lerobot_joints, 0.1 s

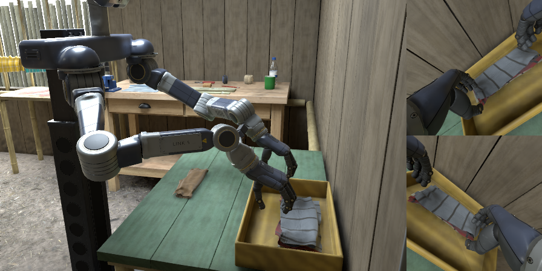R joints 49 68 -82 75 55 -51 24, 642 -251 114, 7 8 -99, 99 9 8, 43, tips 15 18 124, 21 76 125, 4 75 125, -12 76 122, -28 77 109. L joints 0 63 -63 60 24 -65 51, 644 -60 113, 7 -8 -99, -99 11 -8, 42, tips 15 -18 124, 21 -75 125, 4 -75 125, -13 -76 122, -28 -78 109. Torso joints 569. Base. Camera 681 -1103 580, -25 92 -30, 97 25 -2
{"right_j1.pos": 48.8, "right_j2.pos": 68.3, "right_j3.pos": -82.2, "right_j4.pos": 75.1, "right_j5.pos": 54.9, "right_j6.pos": -51.3, "right_j7.pos": 24.5, "right_grip.pos": 44, "right_thumb_x.pos": 14.9, "right_thumb_y.pos": 17.8, "right_thumb_z.pos": 124.4, "right_index_x.pos": 20.9, "right_index_y.pos": 75.6, "right_index_z.pos": 125.0, "right_middle_x.pos": 4.3, "right_middle_y.pos": 75.2, "right_middle_z.pos": 125.2, "right_ring_x.pos": -12.1, "right_ring_y.pos": 76.2, "right_ring_z.pos": 121.6, "right_little_x.pos": -27.7, "right_little_y.pos": 77.5, "right_little_z.pos": 109.1, "left_j1.pos": -0.2, "left_j2.pos": 62.5, "left_j3.pos": -63.3, "left_j4.pos": 60.2, "left_j5.pos": 24.3, "left_j6.pos": -65.1, "left_j7.pos": 51.3, "left_grip.pos": 44, "left_thumb_x.pos": 15.0, "left_thumb_y.pos": -18.0, "left_thumb_z.pos": 124.0, "left_index_x.pos": 21.3, "left_index_y.pos": -75.1, "left_index_z.pos": 125.4, "left_middle_x.pos": 4.0, "left_middle_y.pos": -75.2, "left_middle_z.pos": 125.0, "left_ring_x.pos": -12.6, "left_ring_y.pos": -75.9, "left_ring_z.pos": 121.8, "left_little_x.pos": -27.6, "left_little_y.pos": -77.5, "left_little_z.pos": 109.1, "t1.pos": 569.3, "forward.pos": 0.0, "left.pos": 0.0, "turn_left.pos": 0.0}

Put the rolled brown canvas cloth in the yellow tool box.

{"right_j1.pos": 48.5, "right_j2.pos": 70.5, "right_j3.pos": -80.7, "right_j4.pos": 76.4, "right_j5.pos": 56.9, "right_j6.pos": -55.0, "right_j7.pos": 25.0, "right_grip.pos": 44, "right_thumb_x.pos": 14.7, "right_thumb_y.pos": 18.1, "right_thumb_z.pos": 124.6, "right_index_x.pos": 20.9, "right_index_y.pos": 75.7, "right_index_z.pos": 125.0, "right_middle_x.pos": 4.4, "right_middle_y.pos": 75.4, "right_middle_z.pos": 125.3, "right_ring_x.pos": -12.2, "right_ring_y.pos": 75.5, "right_ring_z.pos": 122.4, "right_little_x.pos": -27.7, "right_little_y.pos": 77.5, "right_little_z.pos": 109.1, "left_j1.pos": 0.7, "left_j2.pos": 65.0, "left_j3.pos": -63.0, "left_j4.pos": 61.9, "left_j5.pos": 27.8, "left_j6.pos": -69.0, "left_j7.pos": 49.9, "left_grip.pos": 44, "left_thumb_x.pos": 15.0, "left_thumb_y.pos": -18.1, "left_thumb_z.pos": 124.0, "left_index_x.pos": 21.3, "left_index_y.pos": -74.9, "left_index_z.pos": 125.4, "left_middle_x.pos": 4.0, "left_middle_y.pos": -75.3, "left_middle_z.pos": 125.0, "left_ring_x.pos": -12.0, "left_ring_y.pos": -75.5, "left_ring_z.pos": 121.3, "left_little_x.pos": -27.5, "left_little_y.pos": -76.7, "left_little_z.pos": 109.0, "t1.pos": 568.9, "forward.pos": 0.0, "left.pos": 0.0, "turn_left.pos": 0.0}
